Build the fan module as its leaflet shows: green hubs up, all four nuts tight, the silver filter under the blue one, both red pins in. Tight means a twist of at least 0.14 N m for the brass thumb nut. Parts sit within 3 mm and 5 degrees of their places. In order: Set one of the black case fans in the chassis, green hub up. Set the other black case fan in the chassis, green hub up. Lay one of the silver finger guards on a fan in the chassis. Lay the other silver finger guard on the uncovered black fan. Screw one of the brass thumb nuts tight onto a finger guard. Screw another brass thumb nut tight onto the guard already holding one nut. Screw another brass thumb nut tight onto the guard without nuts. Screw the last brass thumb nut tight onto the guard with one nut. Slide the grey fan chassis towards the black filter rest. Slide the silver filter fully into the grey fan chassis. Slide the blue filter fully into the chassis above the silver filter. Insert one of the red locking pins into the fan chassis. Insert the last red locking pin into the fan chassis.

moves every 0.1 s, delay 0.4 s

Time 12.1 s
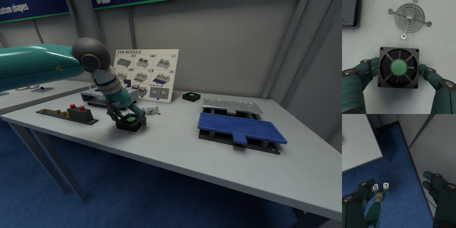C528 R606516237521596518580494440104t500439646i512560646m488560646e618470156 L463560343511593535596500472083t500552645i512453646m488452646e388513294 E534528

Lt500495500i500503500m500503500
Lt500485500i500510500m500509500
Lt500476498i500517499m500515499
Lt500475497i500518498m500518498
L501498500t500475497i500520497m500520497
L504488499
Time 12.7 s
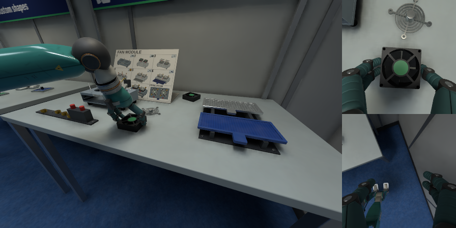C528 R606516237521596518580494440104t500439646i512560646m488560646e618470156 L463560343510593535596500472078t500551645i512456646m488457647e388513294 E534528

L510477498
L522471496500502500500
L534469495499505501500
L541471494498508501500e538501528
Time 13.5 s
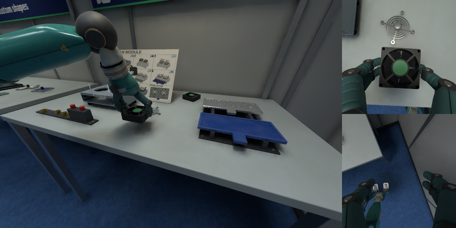C528 R606516237521596518580494440104t500439646i512560646m488560646e618470156 L472548342511593534595500468074t500548645i512457647m488457647e396511303 E534528

L546481493498513500500e538481521
L547482492499513500500e540484517
L547485491500513500500
L547485492500513499500
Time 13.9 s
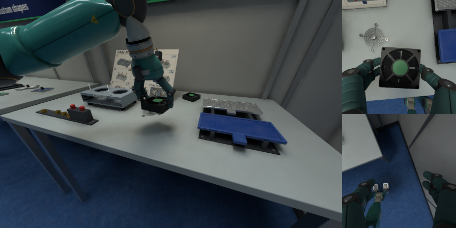C528 R606516237521596518580494440104t500439646i512560646m488560646e618470156 L491538338515594530589501454074t500548645i512457647m488457647e412506315 E534528

L547486492500513498500
L547487492501513498500
L548488492501512498500
L548490491501511498500
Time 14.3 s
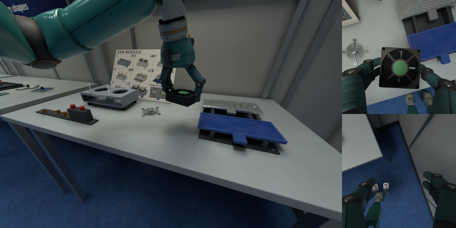C528 R606516237521596518580494440104t500439646i512560646m488560646e618470156 L512530335519595525578501437074t500548645i512457647m488457647e430499323 E534528

L548491491502510498500e542494495
L548492492502508499500e543494493
L547493492501506499500
L540495493501504499500
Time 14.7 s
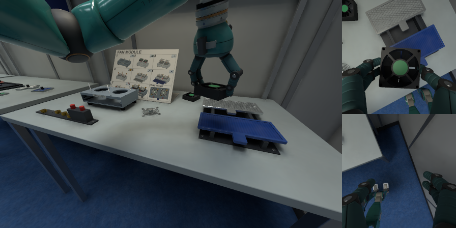C528 R606516237521596518580494440104t500439646i512560646m488560646e618470156 L533524331526594521564499424074t500548645i512457647m488457647e448496324 E534528

L531497494
L517499496
hold
hold
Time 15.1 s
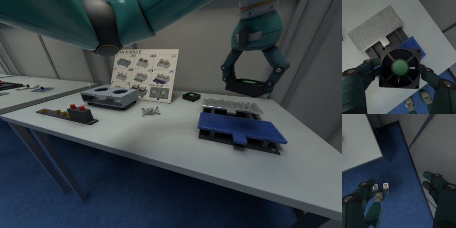C528 R606516237521596518580494440104t500439646i512560646m488560646e618470156 L554521328530594519554500416074t500548645i512457647m488457647e467493322 E534528

hold
hold
B501502503
B503506508
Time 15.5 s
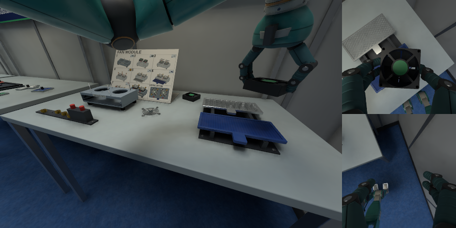C528 R606516237521596518580494440104t500439646i512560646m488560646e618469156 L563520326530593520553500415074t500548645i512457647m488457647e475490320 E534528

B506511514
B508515520
B510518525
B511522530
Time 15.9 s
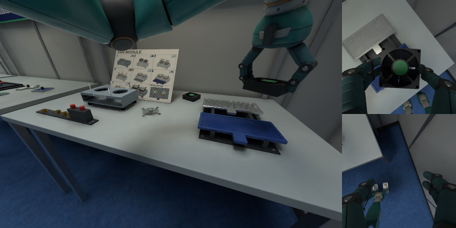C528 R606516237521596518580494440104t500439646i512560646m488560646e618469157 L562520326531593520553500415074t500548645i512457647m488457647e474491320 E534528

B513526534
L499500501 B515529539
B516532542
B517534545
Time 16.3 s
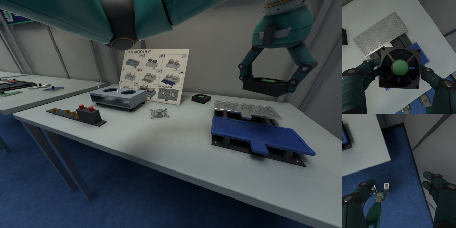C528 R604513236521596518580494440104t500439646i512560646m488560646e616466155 L561517325531593520553500415074t500548645i512457647m488457647e472487319 E534528

B518536548
B518537550
B518538550
B519538551
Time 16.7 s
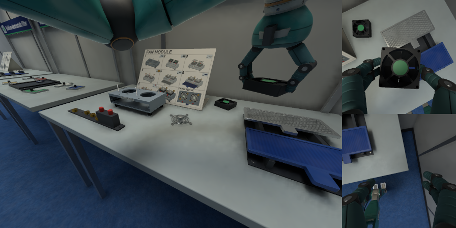C528 R603510239521596518580494441104t500439646i512560646m488560646e616463158 L559514328531593520554500416074t500548645i512457647m488457647e471484321 E534528

B519538551
B519538550
B518537549
B517535547
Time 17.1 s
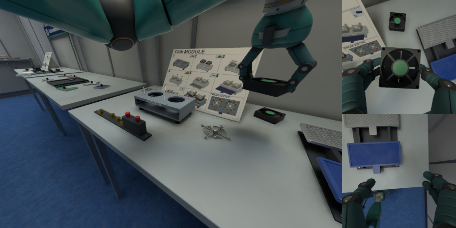C528 R601513244520596519582494443104t500439646i512560646m488560646e616466169 L555517332530593521556500417074t500548645i512457647m488457647e464487324 E534528

B516533544
B515530541
B514527537
B513524532
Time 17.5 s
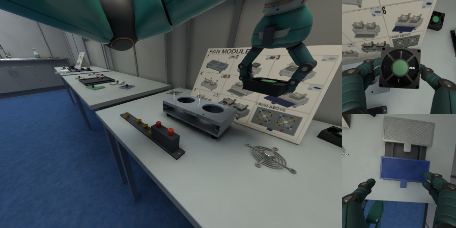C528 R604510234521596518581494441104t500439646i512560646m488560646e617463154 L559514323530593520554500416074t500548645i512457647m488457647e471484315 E534528

B511520527
B508517523
B506513518
B505508512
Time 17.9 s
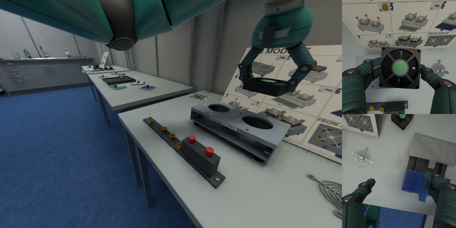C528 R608509235521596518581494441104t500439646i512560646m488560646e621463155 L563513324531593520554500416074t500548645i512457647m488457647e475484317 E534528

B503504505
hold
hold
hold
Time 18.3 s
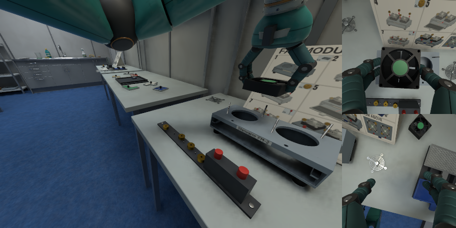C527 R604512238521596518580494441104t500439646i512560646m488560646e617465157 L560516327531593520554500416074t500548645i512457647m488457647e472486320 E534528

hold
hold
hold
hold
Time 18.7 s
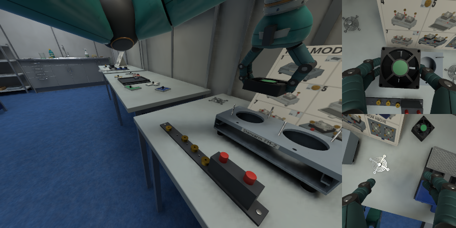C528 R608515237521596518580494440104t500439646i512560646m488560646e620468156 L565519326531593519553500415074t500548645i512457647m488457647e476490320 E534528

L498508505
L497516509
L498520508
L499517504
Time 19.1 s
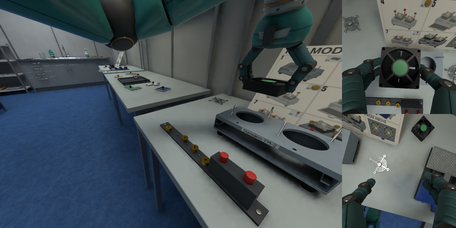C528 R608515237521596518580494440104t500439646i512560646m488560646e620468156 L564519326531593519553500415074t500548645i512457647m488457647e476490320 E534528

L499511501
L500504500
hold
hold
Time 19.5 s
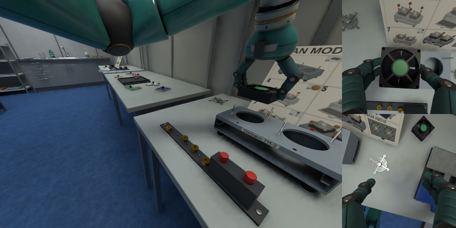C528 R608515237521596518580494440104t500439646i512560646m488560646e620468156 L564526329531593519553500415074t500548645i512457647m488457647e474492320 E534528

L500500500
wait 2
L499501500500499500500
L498502499
L497503498
L497503498
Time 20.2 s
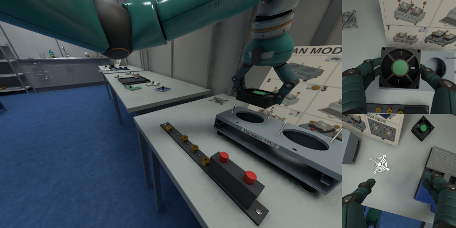C528 R608515237521596518580494440104t500439646i512560646m488560646e620468156 L564528329531593519553500415074t500548645i512457647m488457647e474494320 E534528

L497504498500499500500
L497504499
L498504499
L499504499
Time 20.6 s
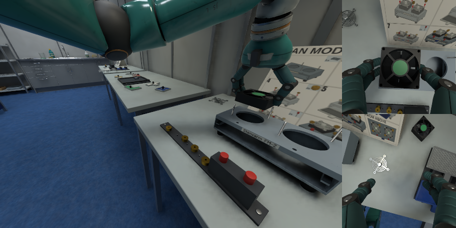C528 R608515237521596518580494440104t500439646i512560646m488560646e620468156 L563529329531593520554500416074t500548645i512457647m488457647e473494320 E534528

L500505499
L500505500
L500505500
L500505500
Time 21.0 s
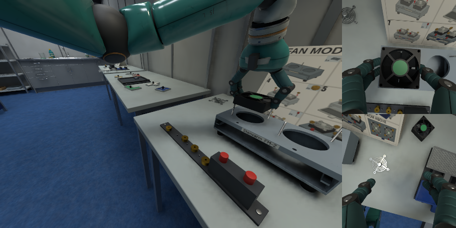C528 R608515237521596518580494440104t500439646i512560646m488560646e620468156 L562531328530593520555500416074t500548645i512457647m488457647e472496320 E534528

L500506500
L500505500
L500505500
L500505500
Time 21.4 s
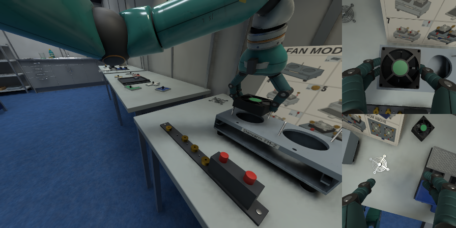C528 R608515237521596518580494440104t500439646i512560646m488560646e620468156 L562534328530593520554500416074t500548645i512457647m488457647e472497319 E534528

L500505500
L500505500
L500505500
L500505500
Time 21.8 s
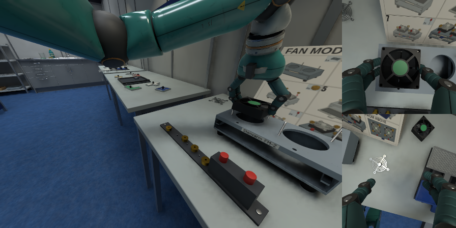C528 R608515237521596518580494440104t500439646i512560646m488560646e620468156 L562536328530593520554500416074t500548645i512457647m488457647e471498319 E534528

L500505500
L500505500
L500505500
L499505500
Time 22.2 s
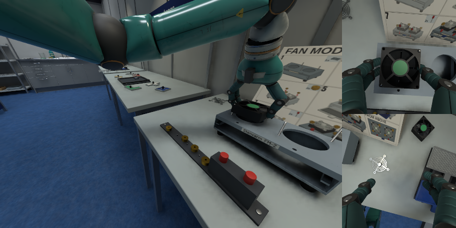C528 R608515237521596518580494440104t500439646i512560646m488560646e620468156 L562538328530593520555500416074t500548645i512457647m488457647e471499319 E534528

L499503500
L500501500
hold
L500501500500500500500
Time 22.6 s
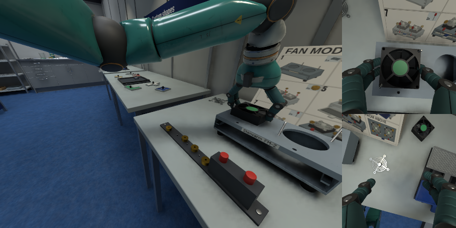C528 R608515237521596518580494440104t500439646i512560646m488560646e620468156 L562540328530593520555500416074t500548645i512457647m488457647e471500319 E534528

hold
E494500
E475499
E446498
E413497
E385496
E363495
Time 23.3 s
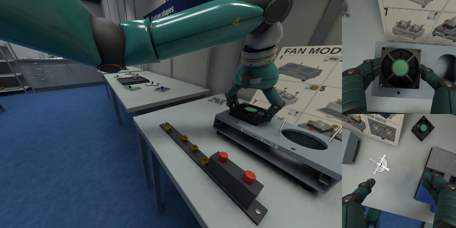C528 R608515237521596518580494440104t500439646i512560646m488560646e620468157 L561541328531593520555500416074t500548645i512457647m488457647e470500318 E532528

E349494
E346494
E352494
E368495
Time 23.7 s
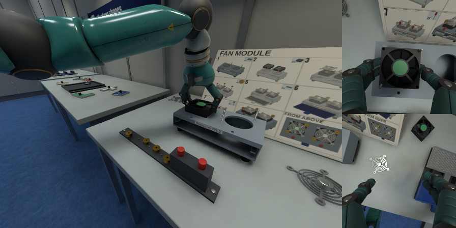C528 R599513267514596524595494468104t500439646i512560646m488560646e636466194 L527538339523593528578500437074t500548645i512457647m488457647e443498301 E511527

E392496
E424497
E457498
hold
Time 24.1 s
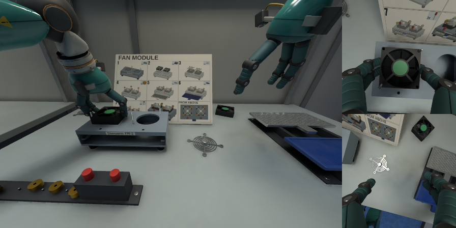C526 R553514323497596528594494533104t500439646i512560646m488560646e627467288 L452539335501593537600500499074t500548645i512457647m488457647e409499254 E474526

hold
hold
hold
hold
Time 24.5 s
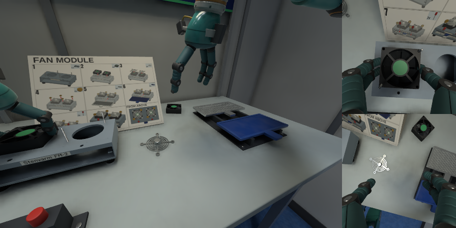C525 R514514330487596525577494563104t500439646i512560646m488560646e595468322 L415540307488593535594500533074t500548645i512457647m488457647e402499216 E455525

hold
R504493511500501500500 Lt500484499i500513499m500513499
R508486523500503501500 Lt500496500i500503500m500503500
R509486535501507502500 Lt500501500i500499500m500499500
R506490543501510502500 L500499500t500502500i500497500m500497500
R501497548501512503500 L500489500t500503500i500497500m500496500
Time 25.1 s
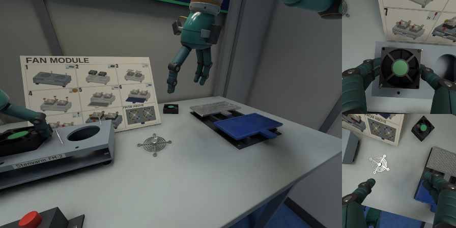C524 R512514331487596524576494565104t500439646i512560646m488560646e594466324 L413540305487593534594500535074t500548645i512457647m488457646e402499214 E454525

R496503548501514503500 L499479499t500504500i500493500m500493500e498493502
R494510545502515503500 L497475489t500508500i500489500m500490500
R492515542502516503500 L496477476t500505500i500491500
R490518539502516502500 L493478464499499500500
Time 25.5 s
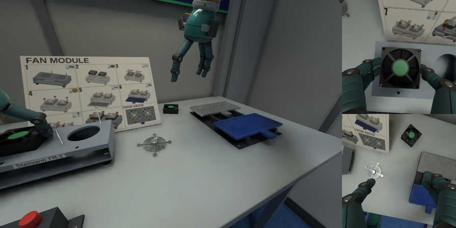C524 R515509347487596527583496556104t500439646i512560646m488560646e596463322 L413540305487593534594500535079t500551645i512455647m488455647e402499214 E454525

R488521536502516502500 L491482456498498500500
R487526534502516501500 L490485451497497501500
R487530532502516501500 L490487450497497501500
R486534530503515500500 L490488450496497501500
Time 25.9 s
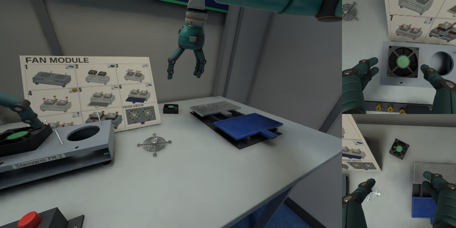C525 R514512365489595530593499538104t500439646i512560646m488560646e591470326 L411530300487593534594500535094t500557645i512446647m488446647e399496211 E454525

R486538527503514500500 L490489450496497501500e487482459
R486542521502513500500 L490491450496497501500e489478457
R488544515502510500500 L490492449495497501500e491473454
R491538508502505500500 L490493449495497501500e495474454
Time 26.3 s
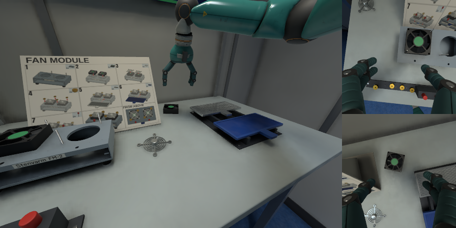C524 R510523381495594534599500515104t500439646i512560646m488560646e580480330 L407523279484594531592503539096t500557645i512444647m488445647e392494195 E454525

R495529503501502500500 L490493449495497501500
R498516501 L490494449495497501500
R499507500 L489495449495497501500
L489495449496497501500
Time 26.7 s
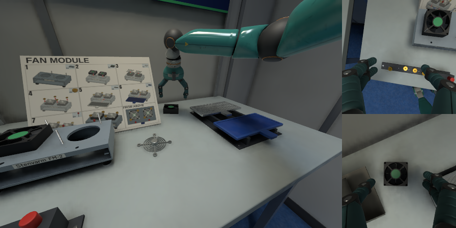C524 R505541391502593537600500496104t500439646i512560646m488560646e568491332 L401519257481595525590507542096t500557645i512444647m488445647e386485176 E454525

L490496450497498501500
L492498457e522471454
L493499467498500500500
L496500482
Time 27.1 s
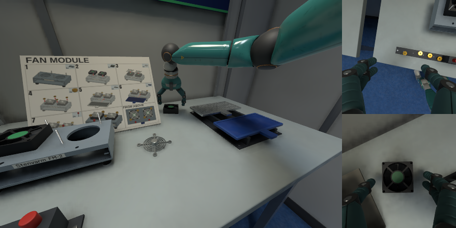C524 R503549392502593537600500494104t500439646i512560646m488560646e566494331 L396516234477596517588512546096t500557645i512444647m488445647e387475155 E454525

hold
hold
hold
R498505504500501500500t500502500i500499500m500499500
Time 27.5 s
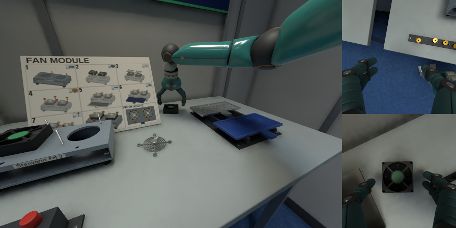C524 R503549392502593537600500495104t500439646i512560646m488560646e566495331 L392515216476596514587515547096t500557645i512444647m488445647e395463134 E454525

R496510507500502500500t500507501i500495501m500495501
R497513505500502500500t500503500i500497500m500497500 L499500500
R499512502t500507501i500494501m500494501
R500511500t500499500i500500499m500500499
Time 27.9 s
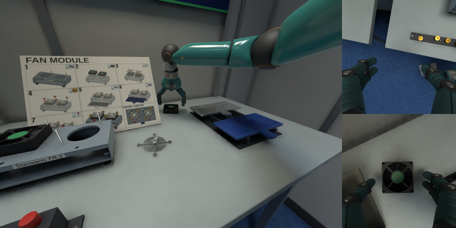C524 R503549392502593537600500495104t500439646i512560646m488560646e566495331 L391515215476596513587515547096t500557645i512444647m488445647e396461133 E454525

R500510500t500503500i500496500m500496500
R500507500t500497499i500502500m500502500
Ri500502500m500502500
hold
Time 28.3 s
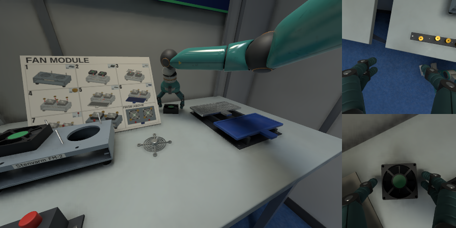C524 R502554394503593537600500492095t500444646i512556647m488556647e563497331 L391515215476596513587515547096t500557645i512444647m488445647e396461133 E454525

hold
Rt500505500i500496500m500496500
Rt500506500i500495500m500495500
Ri500495500m500495500
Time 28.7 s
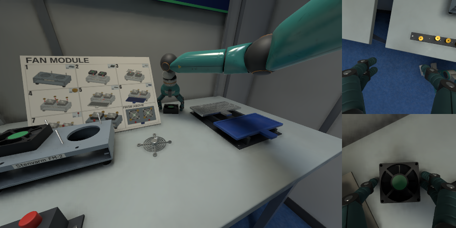C524 R502557394503593537600500492095t500443646i512555647m488555647e562498330 L391515215476596513587515547096t500557645i512444647m488445647e396461133 E454525

Ri500495500m500495500
Ri500495500m500495500
Rt500502500i500495500m500495500
Rt500503500i500495500m500495500
Rt500504500i500495500m500495500
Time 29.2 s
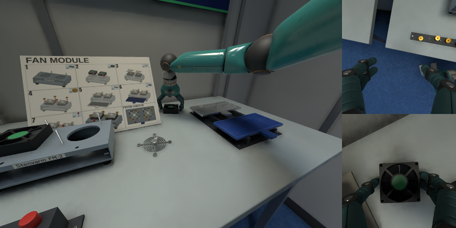C524 R502557394503593537600500492087t500448645i512552647m488552647e562498330 L391515215476596513587515547096t500557645i512444647m488445647e396461133 E454525

Rt500504500i500495500m500495500
Rt500499500i500499500m500499500
Rt500508500i500494500m500494500
Rt500518499i500487499m500488499
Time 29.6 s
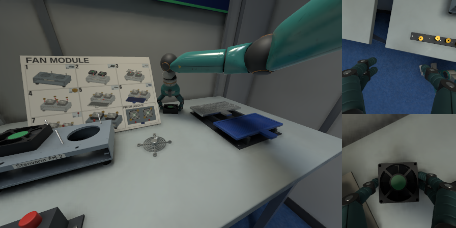C524 R502557394503593537600500492079t500450645i512546647m488546647e562498330 L391515215476596513587515547096t500557645i512444647m488445647e396461133 E454525

R501498499t500525497i500482498m500482498
R506488498
R512476494t500525497i500480498m500480498
R518466484500497500500
R520462473498494500500
R514461462497492501500e534480497
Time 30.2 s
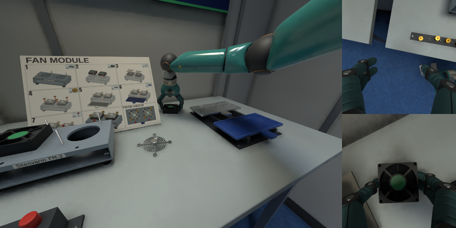C524 R503556394503593537600500492075t500452645i512544647m488544646e563498330 L391515215476596513587515547096t500557645i512444647m488445647e396461133 E454525

R506463453497490501500
R497468448496488500500
R489470447496487501500
R483475446496486501500
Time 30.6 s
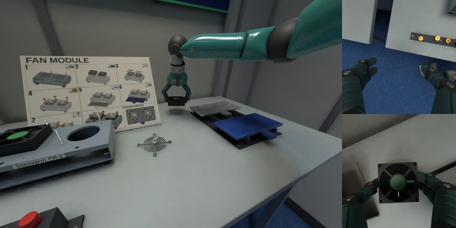C524 R510541385500593536600500498074t500452645i512544647m488544647e574490330 L391515215476596513587515547096t500557645i512444647m488445647e396461133 E454525

R479478446496485501500
R476481446497484502500
R473482446498483502500
R470484447498483502500
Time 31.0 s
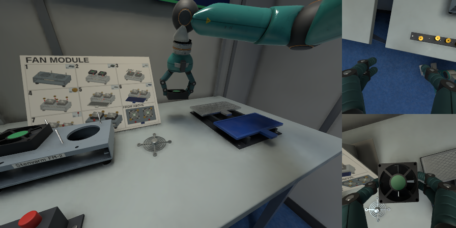C524 R506527362493595532599502516074t500452645i512544647m488544647e583483329 L391515215476596513587515547096t500557645i512444647m488445647e396460133 E454525

R468486448499483502500e465499508
R467488449500483501500e460493508
R466489449501483501500e455490507
R464490451501484501500e450487505
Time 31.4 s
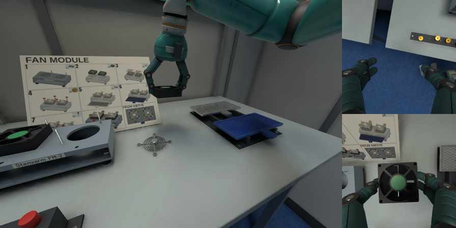C524 R495519338484595526592505539074t500452645i512544647m488544647e578482331 L391515215476596513587515547096t500557645i512444647m488445647e396460133 E454525

R462491452501484501500e445487501
R459493453502485501500e442485496
R458495454503486501500e439489490
R456496457503488501500e440490485
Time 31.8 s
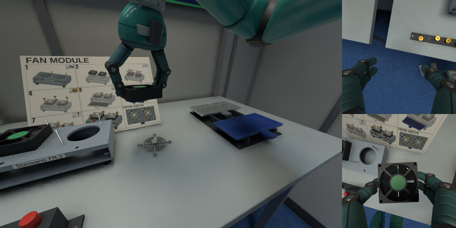C524 R479515316476595522579506561074t500452645i512544647m488544647e560481335 L391515215476596513587515547096t500557645i512444647m488445647e396461133 E454525

R454498459503489501500e443486481
R450499463502490501500e447488477
R449502468502491501500
R452505477
